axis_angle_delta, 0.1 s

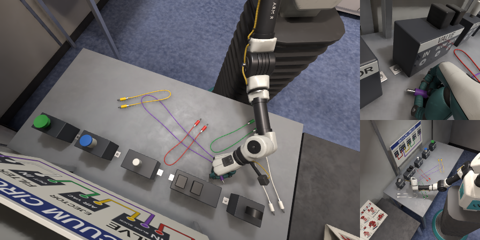R 587 -316 -4, 34 2 -94, 8 -100 0, 2, tips 18 34 105, 19 57 107, 7 44 70, -10 40 62, -21 40 56. Base. Camera 596 -486 718, -35 2 -94, 5 100 0

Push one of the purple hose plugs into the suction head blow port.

position: 0.0 0.0 2.3; gripper: 0.0; thumb: 0.0 0.6 -0.2; index: 0.1 -0.7 -0.2; middle: 0.0 0.0 -0.3; ring: 0.0 0.0 -0.3; little: 0.1 0.0 -0.2
